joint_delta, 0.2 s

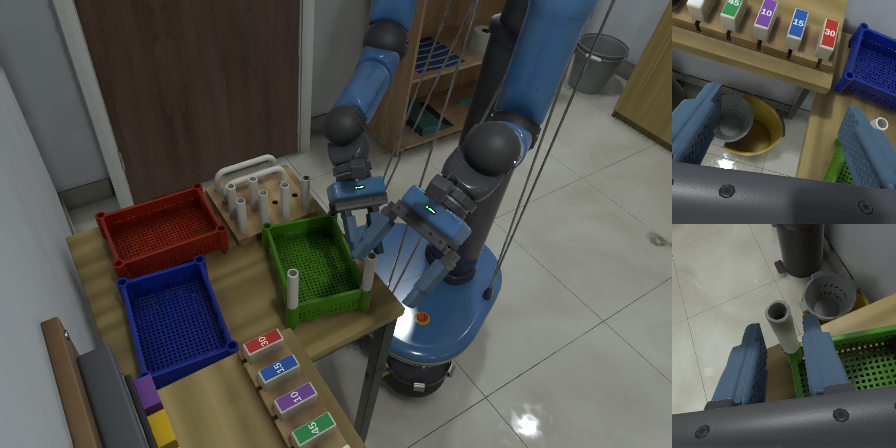R joints -46 18 78 31 -55 138, 433 290 898, 14 76 -64, 98 -18 0, 31. L joints 35 -4 127 18 -76 161, 491 427 1016, 75 17 -64, 22 -97 0, 94. Torso joints 716. Base. Camera 790 786 1582, -35 -60 -72, -89 45 6

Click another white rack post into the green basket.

R518478538503479497500 L500500499500500500500 B500500500
